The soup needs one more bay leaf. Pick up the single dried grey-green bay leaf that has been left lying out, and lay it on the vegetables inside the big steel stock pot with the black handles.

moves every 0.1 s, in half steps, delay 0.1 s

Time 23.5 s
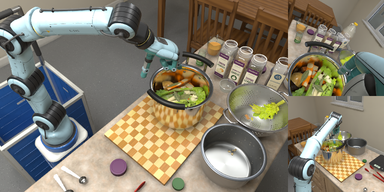C549 R517650404500600500596500529082t517488647i518622648m507552588r488548578l475546571e390624423

hold
hold
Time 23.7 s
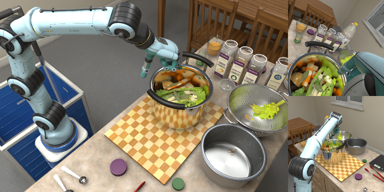C549 R517650404500600500596500529082t517488647i518622648m507552588r488548578l475546571e390624423

hold
hold
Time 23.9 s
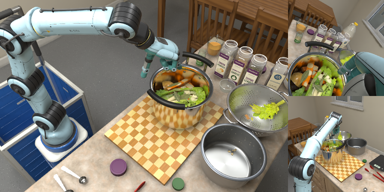C549 R517650404500600500596500529082t517488647i518622648m507552588r488548578l475546571e390624423

hold
hold
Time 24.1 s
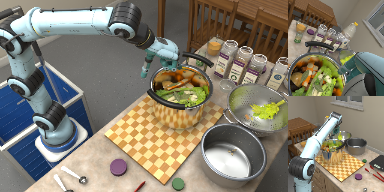C549 R517650404500600500596500529082t517488647i518622648m507552588r488548578l475546571e390624423

hold
hold
